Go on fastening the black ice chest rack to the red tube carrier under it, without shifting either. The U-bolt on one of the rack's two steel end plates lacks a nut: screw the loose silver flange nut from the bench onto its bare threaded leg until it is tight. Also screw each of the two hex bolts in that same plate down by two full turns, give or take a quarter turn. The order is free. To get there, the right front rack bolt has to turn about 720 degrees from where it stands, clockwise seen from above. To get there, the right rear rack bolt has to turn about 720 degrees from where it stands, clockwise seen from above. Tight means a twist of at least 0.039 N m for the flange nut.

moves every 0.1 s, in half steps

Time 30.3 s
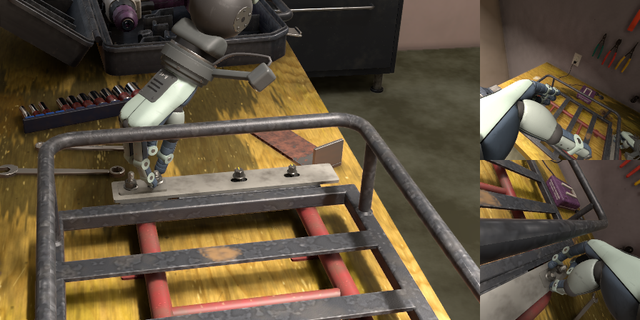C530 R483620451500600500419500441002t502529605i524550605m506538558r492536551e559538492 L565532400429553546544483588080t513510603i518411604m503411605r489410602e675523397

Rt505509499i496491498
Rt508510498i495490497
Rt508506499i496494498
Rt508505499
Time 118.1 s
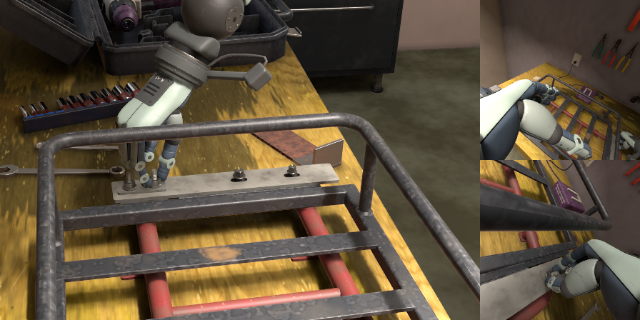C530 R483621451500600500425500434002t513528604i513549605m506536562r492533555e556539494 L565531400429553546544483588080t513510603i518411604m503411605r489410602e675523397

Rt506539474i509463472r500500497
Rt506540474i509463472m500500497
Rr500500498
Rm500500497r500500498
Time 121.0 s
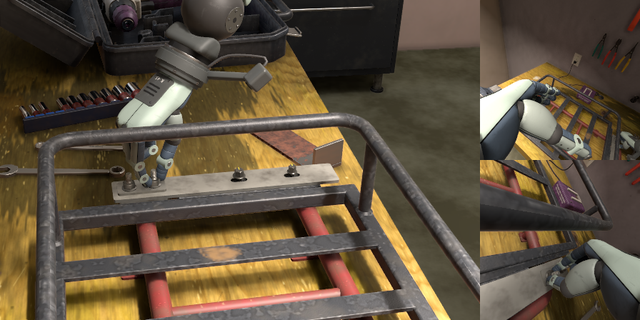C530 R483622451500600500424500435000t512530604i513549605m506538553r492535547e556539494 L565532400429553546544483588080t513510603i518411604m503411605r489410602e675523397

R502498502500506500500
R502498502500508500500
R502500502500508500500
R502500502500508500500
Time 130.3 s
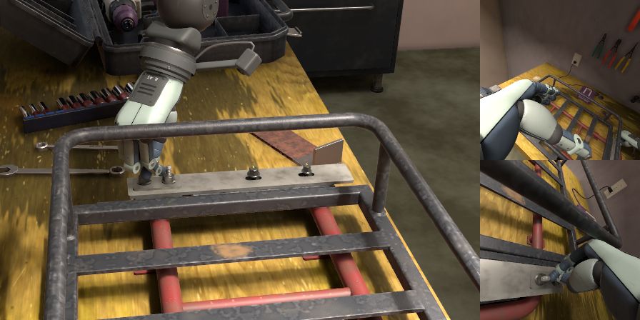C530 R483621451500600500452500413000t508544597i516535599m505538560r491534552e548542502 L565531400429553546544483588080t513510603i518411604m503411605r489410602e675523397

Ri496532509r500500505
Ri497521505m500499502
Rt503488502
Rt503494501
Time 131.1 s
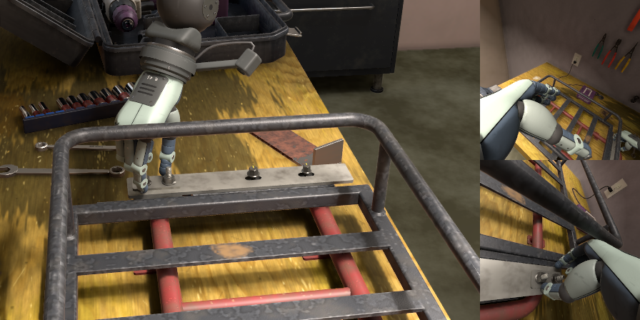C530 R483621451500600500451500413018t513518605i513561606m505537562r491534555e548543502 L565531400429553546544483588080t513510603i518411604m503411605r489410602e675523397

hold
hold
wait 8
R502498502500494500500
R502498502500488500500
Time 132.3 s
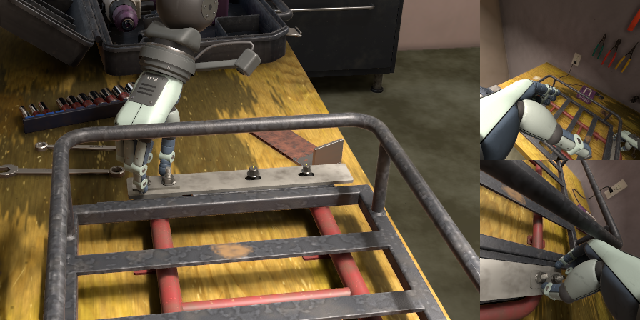C530 R483621451500600500453500412018t513518605i513561606m505537562r491534555e547543502 L565531400429553546544483588080t513510603i518411604m503411605r489410602e675523397

R502498502500484500500
R502498502500484500500
R502500504498484500500
R502500504498486500500
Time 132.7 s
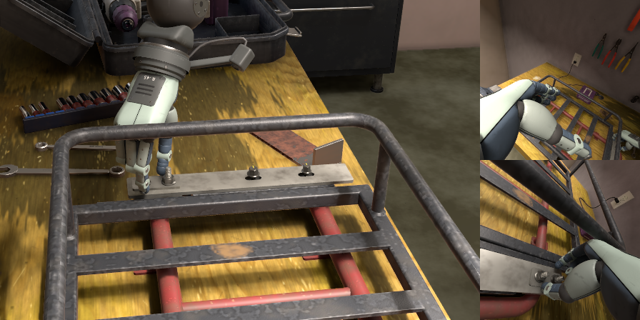C530 R483621451500600500464500407018t513518605i513561606m505537562r491534555e545546505 L565532400429553546544483588080t513510603i518411604m503411605r489410602e675523397

R502498502500486500500
R502498502500484500500
R502498502500484502500
R502500502500486500500
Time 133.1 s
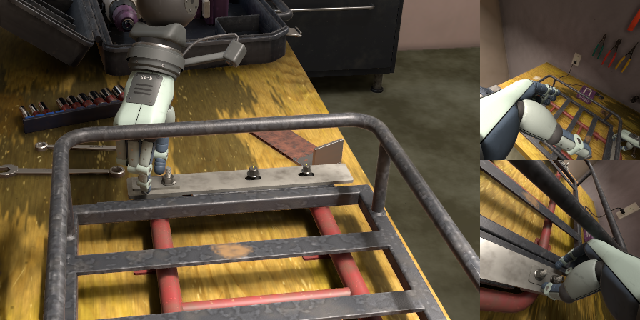C530 R482621451499600500475500403018t513518605i513561606m505537562r491534555e542549507 L565532400429553546544483588080t513510603i518411604m503411605r489410602e675523397

R504500502500486500500
R504498502500486500500
hold
hold
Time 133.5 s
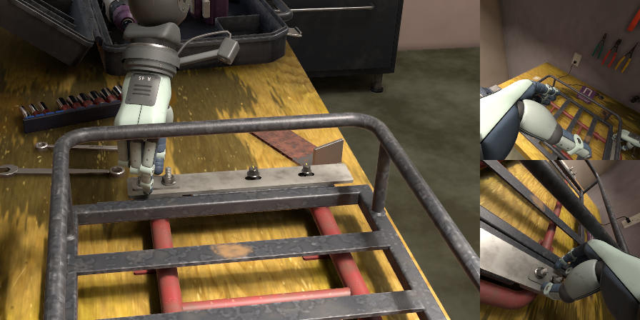C530 R482621451500600500484500401018t513518605i513561606m505537562r491534555e540553509 L565532400429553546544483588080t513510603i518411604m503411605r489410602e675523397

R504500502500498500500
hold
hold
Rt499502500i500496500
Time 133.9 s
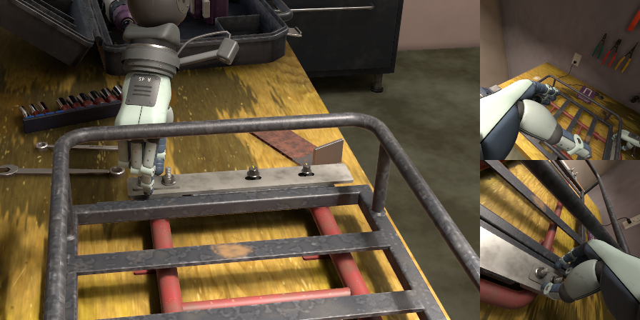C530 R483622451500600501485501401018t513518605i513561606m505537562r491534555e540554509 L565531400429553546544483588080t513510603i518411604m503411605r489410602e675523397

Rt499505500i500493500
Ri500493500
Rt500505500i500493500
Rt500505500i500493500
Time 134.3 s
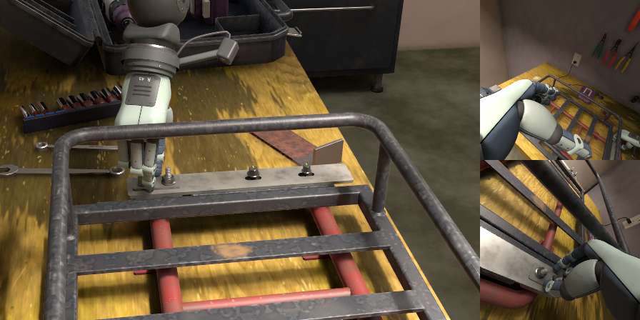C530 R483622451500600501485500401009t512523605i513553606m505537562r491534555e540554509 L565531400429553546544483588080t513510603i518411604m503411605r489410602e675523397

Rt500505500i501493500
Rt500505500i501492500
Ri501493499
Rt501508498i502491497m500500499r500500499
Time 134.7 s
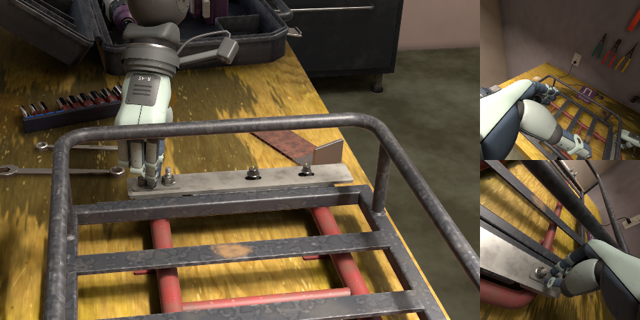C530 R483621451500600500485500401002t512527605i514546606m505537562r491534555e540554509 L565531400429553546544483588080t513510603i518411604m503411605r489410602e675523397

Rt501510497i502490496
R502498502t501509497i501492497m500500498r500500498
Rt501509497i501492497r500500498
Rt501509497i501491497m500500498
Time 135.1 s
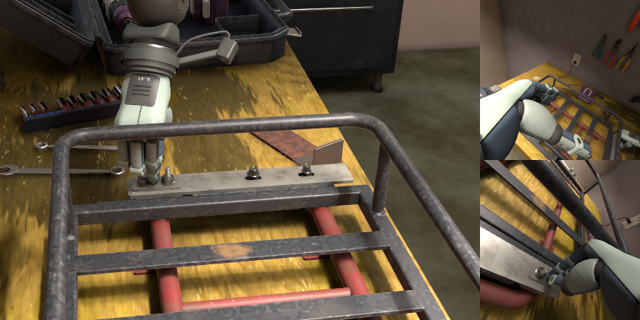C530 R482621451500600501485500401000t513532604i514540604m505537561r491534554e540554509 L565532400429553546544483588080t513510603i518411604m503411605r489410602e675523397

Rt501510497i502490496r500500498
Rt501512496i502489495m501500498
Rt501515495i502487494m501500497r500500498
Rt502516494i501486493r500501498
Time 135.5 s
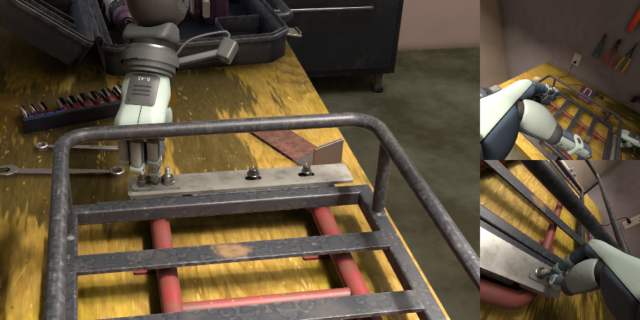C530 R482621451500600501485500401000t512533604i516539604m506537558r491534551e540554509 L565531400429553546544483588080t513510603i518411604m503411605r489410602e675523397

Rt503516494i502485493m500500498
Rt503517493i502484492
Rt503519492i503483491
Rt503517494i503486493
Rt504522491i503482490m500500501
Rt505523490i504481489
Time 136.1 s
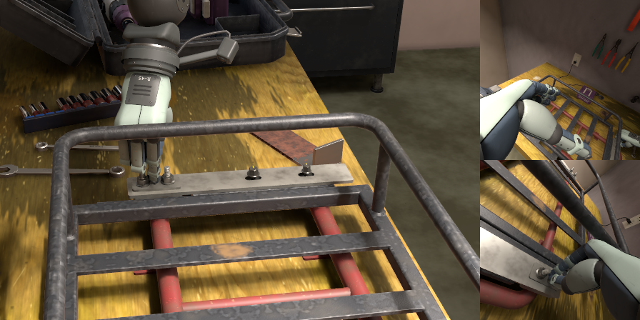C530 R483621451500600501485501401000t510534604i515539604m506537557r491535550e540554509 L565531400429553546544483588080t513510603i518411604m503411605r489410602e675523397

Rt505524489i504480488
Rt505524489i504479488
Rt506525488i504479488m500500499
R502498502t506526487i504479487
Rt507527486i505476484
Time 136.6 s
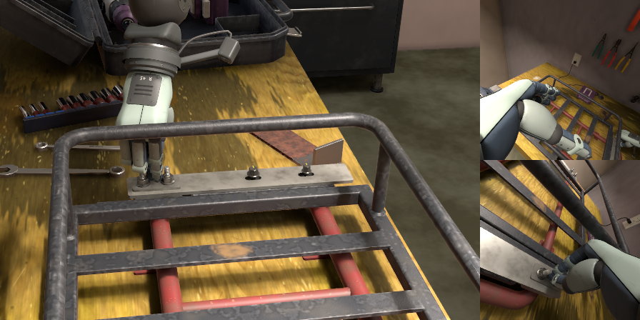C530 R483621451500600501485501401000t508535604i515536603m506537556r491535550e540554509 L565531400429553546544483588080t513510603i518411604m503411605r489410602e675523397

Rt507528486i505476484
Rt508528485i505476483
R502500502t505509497i500496498m500500501
R502500502t505506498i500499499r500499501
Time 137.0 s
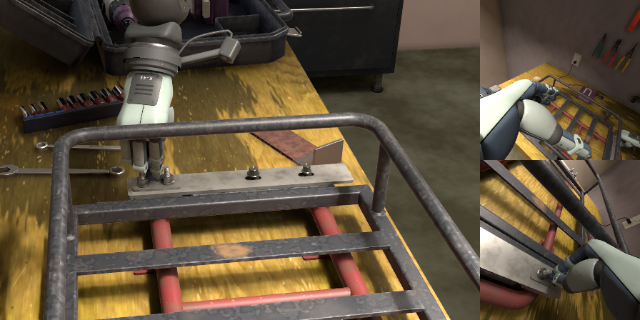C530 R483621451500600501484501401000t508536603i515537603m506537556r491535550e540553509 L565531400429553546544483588080t513510603i518411604m503411605r489410602e675523397

Rt505507498i500497499m500500502r500499502
Rt509532481i507471478m499500500r500500501
Rt509533480i507471479m500500499r500501499
Rt509533480i507471477m500500498r500501498
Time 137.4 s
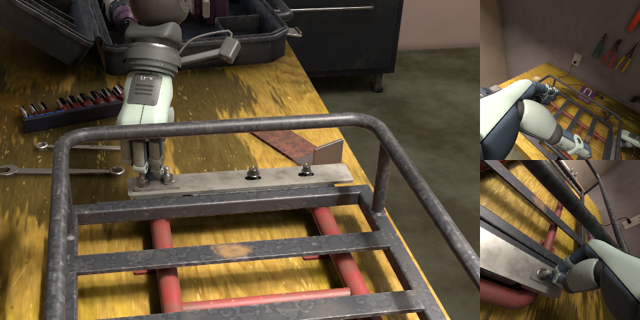C530 R483621451500600501484501401000t508537603i516534602m505537556r491535550e540553509 L565531400429553546544483588080t513510603i518411604m503411605r489410602e675523397

Rt510533480i507472477m500500498r500500498
Ri505479481r500500498
R502498496498500500500t506501501i498510507m500500499
R504500500500504500500t509519487i502492494m500499500r500501500
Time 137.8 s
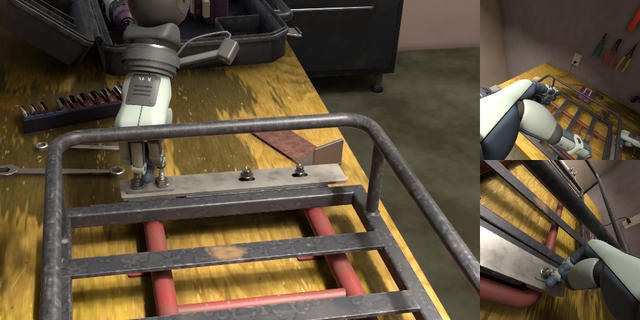C530 R483622451500600500484500401000t508549598i517523596m505539555r491535548e540554509 L565532400429553546544483588080t513510603i518411604m503411605r489410602e675523397

R506498502500506500500t506505499i500503503r500500501
R506496504500508500500t507511493i503492493m500498500
R504498504500508500500t507515489i504486487m500498500
R502500502500508500500t506514491i503489491r500500499
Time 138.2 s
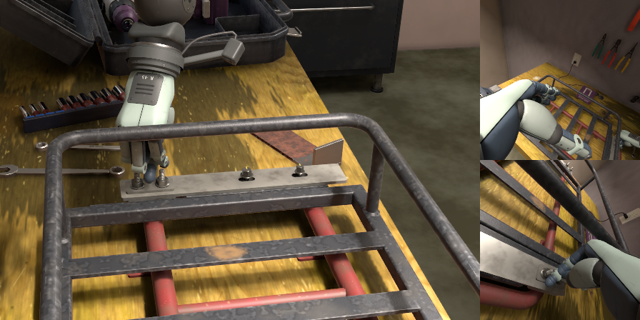C530 R483621451500600500478500402000t510553596i519520593m505540556r491535549e541551507 L565531401429553546544483588080t513510603i518411604m503411605r489410602e675523397

R502500502500508500500t507520484i503487487
R502498500500506502500m501499499r500501498
R502498502500506502500
R502498504500508500500t506516488
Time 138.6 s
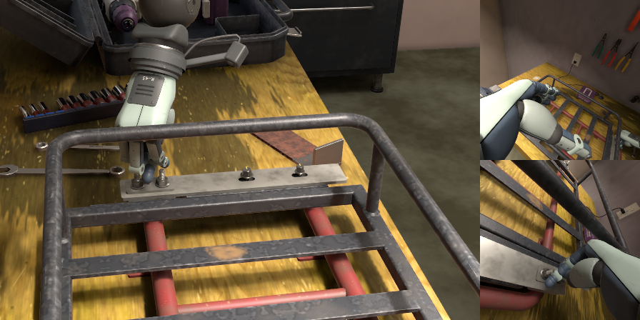C530 R483622451500600500473500404000t511555594i519519592m505542555r491536547e543548506 L565532400429553546544483588080t513510603i518411604m503411605r489410602e675523397

R504498502498508500500i503488489m500498500
R504498502498508500500
R502498502500508500500i503488488
R502500502500508500500i503486486
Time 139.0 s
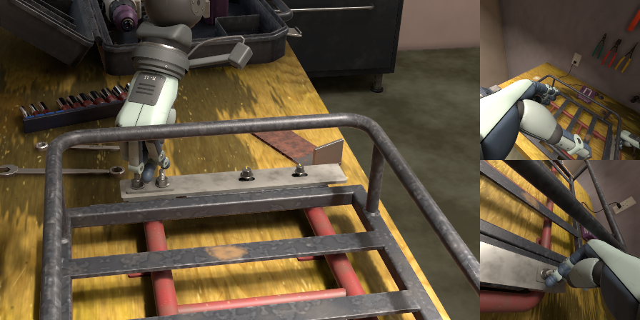C530 R483621451500600500467500406000t511555594i519520593m505542555r491536547e544546505 L565531400429553546544483588080t513510603i518411604m503411605r489410602e675523397

R502498502500506500500
R502498502500506500500i503488488
R502498502500508500500
R502498502500508500500
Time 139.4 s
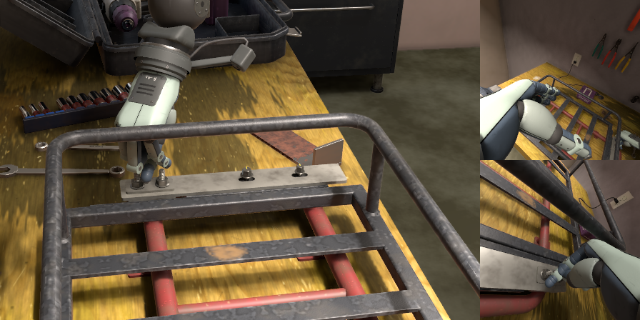C530 R483621451500600500462500408000t511555594i519519592m505542555r491536547e545545504 L565532400429553546544483588080t513510603i518411604m503411605r489410602e675523397

R502498502500508500500
R502500502500508500500i503489489
R502498502500508500500
R502498502500508500500
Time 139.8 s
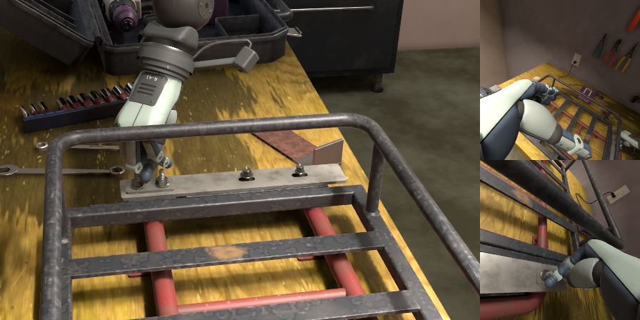C530 R483621451500600500457500410000t511555594i519519592m505542555r491536547e547544503 L565532400429553546544483588080t513510603i518411604m503411605r489410602e675523397

R502498502500506500500
R502498502500506500500
R502498502500508500500
R502500502500508502500i502489490
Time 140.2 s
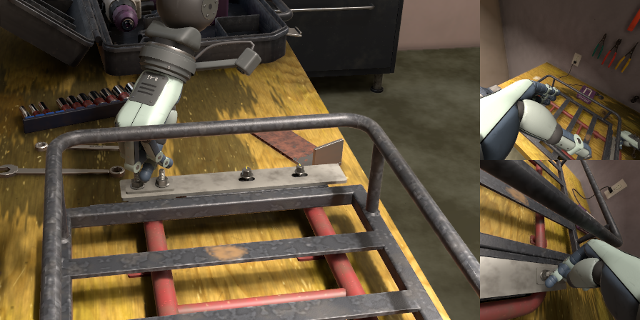C530 R483621451500600500451500413000t511555594i519519592m505542555r491536547e548542502 L565532400429553546544483588080t513510603i518411604m503411605r489410602e675523397

R504500502500508502500
R504498502500508500500
R502498502i503487486
hold
Ri503488488
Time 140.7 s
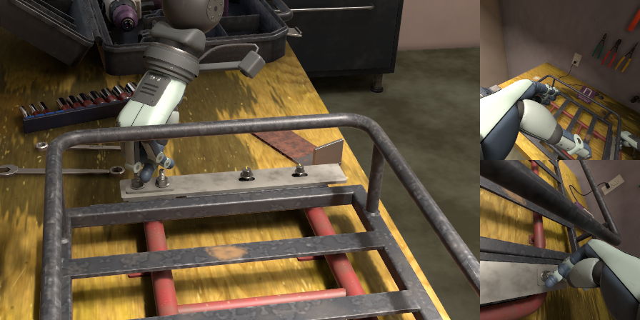C530 R483621451500600500448500415000t511555594i519518591m505542555r491536547e549541501 L565532400429553546544483588080t513510603i518411604m503411605r489410602e675523397

Ri502490491
Rt506516488i502491492m500499500
Rt504506496i500501500r500499501
Rt499485506i496522510m500497503r500499504
Rt502467510i495535512m500495506r500497506
Ri494541512m500496505r500498506
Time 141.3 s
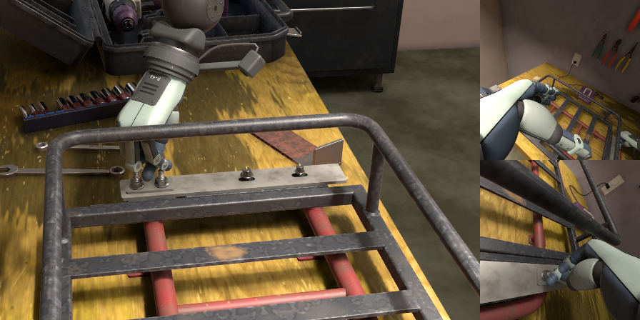C530 R483621451500600500448500415000t509544599i518525594m505539558r491534551e549541501 L565531401429553546544483588080t513510603i518411604m503411605r489410602e675523397

Rt503474506i494544511r500499505
Ri495545508m500499502
R496512494t503493501i495545505m500499501
hold
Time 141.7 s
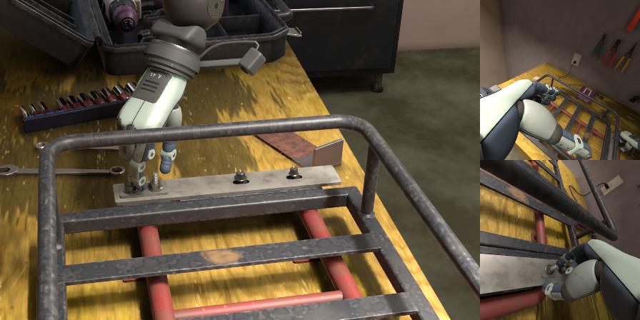C530 R483621452500600500448500415019t512520605i512566605m505537562r491533555e549542501 L565531401429553546545483588080t513510603i518411604m503411605r489410602e675523397

Ri500494501m500500501 L504498502
Rt500499500i501483502
R506494504i502483501
Ri501491500 L502498504
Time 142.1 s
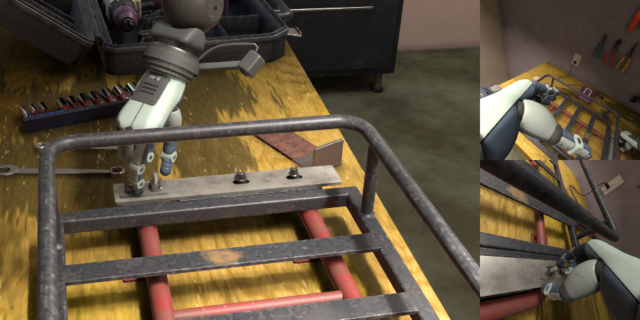C530 R483621451499600500448500415020t513518605i512565606m505537563r491533556e549541501 L565531401429553546544483588080t513510603i518411604m503411605r489410602e675523397

L498500500
Ri500498500
R502500502
R504498504
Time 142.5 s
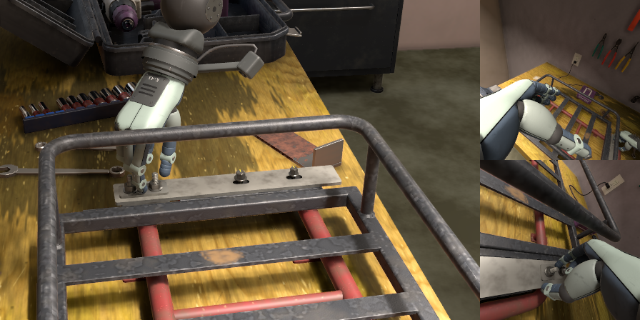C530 R483622450500600500448500415018t513518605i513561605m505537563r491533556e549541501 L565532400429553546544483588080t513510603i518411604m503411605r489410602e675523397

hold
hold
hold
hold
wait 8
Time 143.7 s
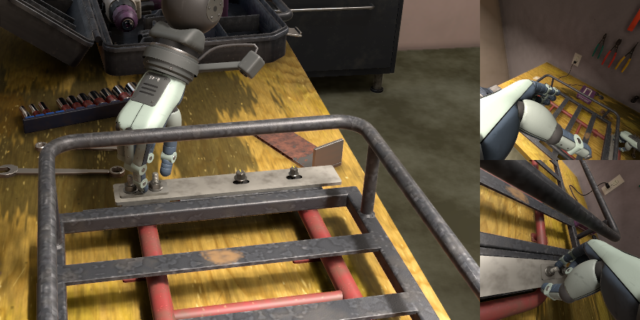C530 R483621451500600500448500415018t513518605i513561605m505537563r491533556e549541501 L565531400429553546544483588080t513510603i518411604m503411605r489410602e675523397

R502498502500506500500
R502498502500512500500
R502498502500512500500
R502498502500512500500
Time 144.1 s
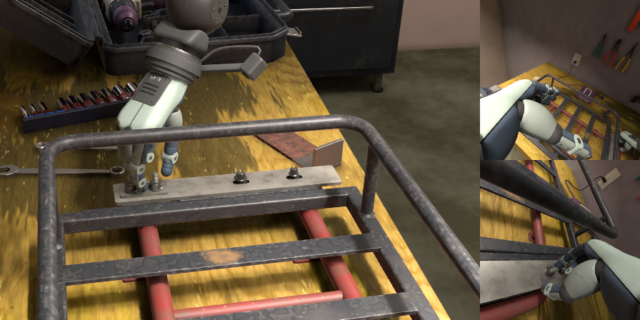C530 R483621451500600500441500419018t513518605i513561605m505537563r491533556e550540500 L565531400429553546544483588080t513510603i518411604m503411605r489410602e675523397

R502500504500514500500
R502500502500514500500
R502498502500514500500
R502498502500514500500
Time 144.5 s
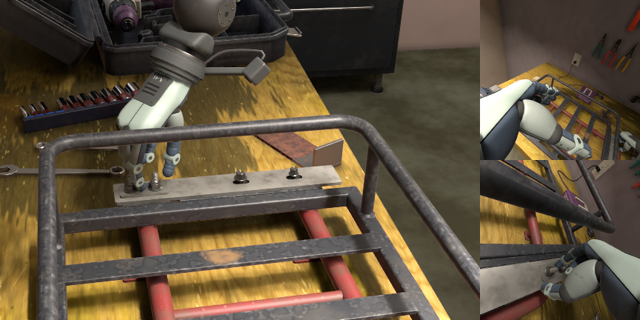C530 R483621451500600500433500426018t513518605i513561605m505537563r491533556e552539498 L565531400429553546544483588080t513510603i518411604m503411605r489410602e675523397

R502498502500512500500
R500498502500512500500
R500500502500514500500
R502500504500512500500
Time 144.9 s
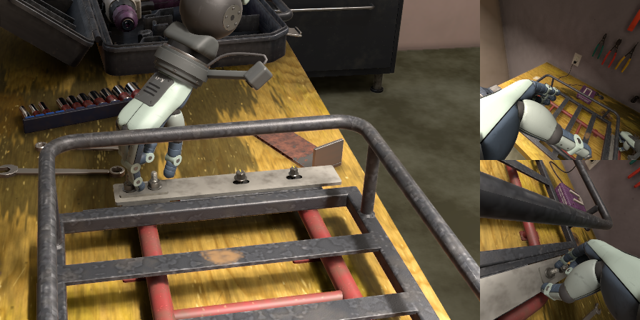C530 R483621451500600500426500433018t513518605i513560605m505537563r491533556e554538497 L565531400429553546544483588080t513510603i518411604m503411605r489410602e675523397

R502500504500508500500
hold
Ri499500500
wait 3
Rt500505500i500496500
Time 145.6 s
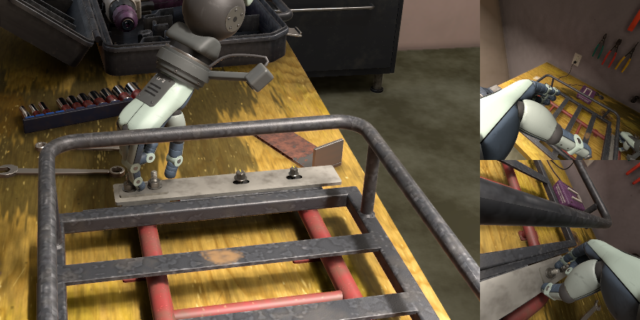C530 R483621451500600500424500435018t513518605i513560605m505537563r491533556e555538496 L565532400429553546544483588080t513510603i518411604m503411605r489410602e675523397

Rt500506500i500495500
Rt500506500i500494500
Rt500505500i500494500
Rt500505500i500494500
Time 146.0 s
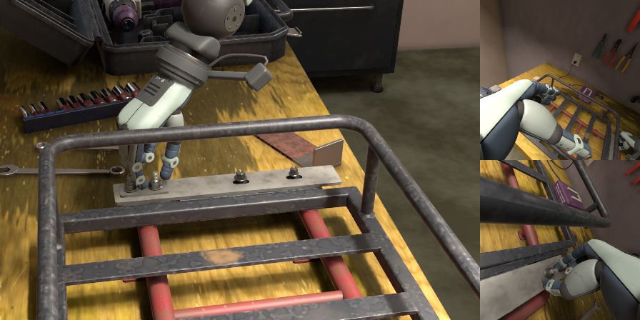C530 R483621451500600500424500435009t513525605i513555606m505537563r491533556e555538496 L565532400429553546544483588080t513510603i518411604m503411605r489410602e675523397

Rt500505500i501494500
Rt500505500i501493500
Rt500506500i500498500
Rt501509497i502490496m500500499r500500499
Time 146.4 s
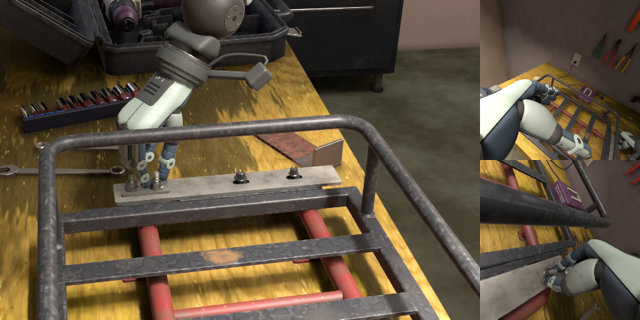C530 R483621451500600500424500435003t513529605i513551607m505537563r491533556e555538496 L565531400429553546544483588080t513510603i518411604m503411605r489410602e675523397

Rt503525488i505473487m500500497r500500498
R502500502t506537477i509462475r500500497
Rt506535475i509462472m500500497
R506496500t507528479i508467473m500500497r500500498
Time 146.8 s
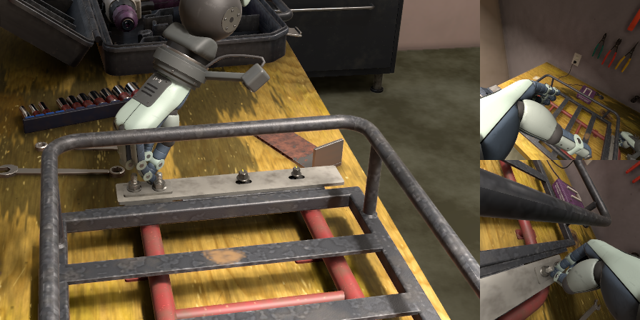C530 R482622451500600500424501435000t509543599i515540603m505537560r491534553e555538496 L564532400429553546544483588080t513510603i518411604m503411605r489410602e675523397

Rr500500498
R504498502t504486508i497514508m500499504r500500503
Rt503485510i495521515
Ri497517511
